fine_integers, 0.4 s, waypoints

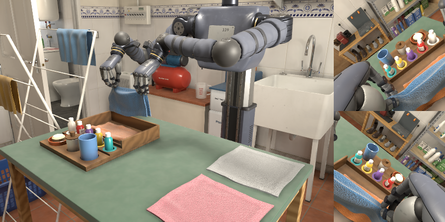R 435 -346 218, -1 10 -99, 99 10 0, 0, tips 16 35 123, 21 47 125, 4 49 123, -12 47 121, -28 49 109. L 436 -174 218, -2 -10 -99, -99 13 1, 3, tips 17 -33 124, 21 -50 126, 8 -52 126, -13 -47 122, -28 -49 110. Base. Camera 1237 634 507, -73 -61 -32, -64 77 -1
43463,-34619,21799,-20496,-22769,-1082,0,1580,3453,12299,2127,4736,12465,366,4938,12291,-1247,4701,12129,-2767,4884,10927,43593,-17426,21756,20199,-22977,972,276,1675,-3335,12440,2112,-5045,12568,843,-5177,12615,-1266,-4746,12204,-2782,-4942,10967,0,0,0

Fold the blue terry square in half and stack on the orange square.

42383,-37280,20322,-20301,-22661,-767,0,1939,6678,10706,1821,2737,11382,433,4449,12044,-1246,4691,12125,-2743,4842,10921,42616,-20006,20297,20037,-22944,819,47,2038,-7222,10533,1850,-2631,11361,459,-3831,11886,-1264,-4819,12198,-2773,-4938,10968,-1,-2,2
